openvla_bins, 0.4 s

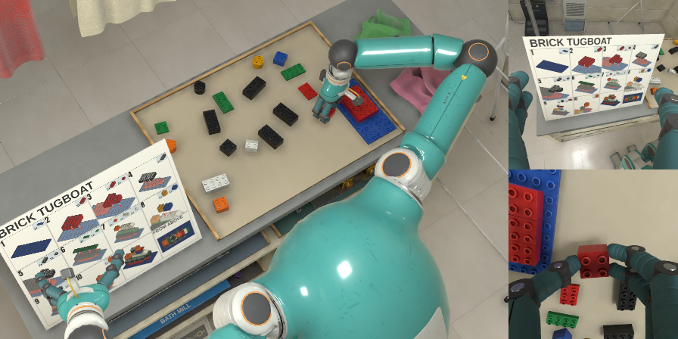R 194 -155 1979, -6 48 87, -63 66 -41, 25, tips 0 -21 144, 12 22 146, -12 22 146. L -322 186 1411, -25 -41 88, 94 -33 11, 126, tips 0 75 145, 12 -74 147, -12 -74 147. Base. Camera 1720, 5 -48 -87

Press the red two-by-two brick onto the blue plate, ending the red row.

195 131 131 126 148 164 21 128 128 128 128 128 128 128 127 127 128 128 128 128 128 128 255 128 128 128 128 128 128 128 128 128 128 128 128
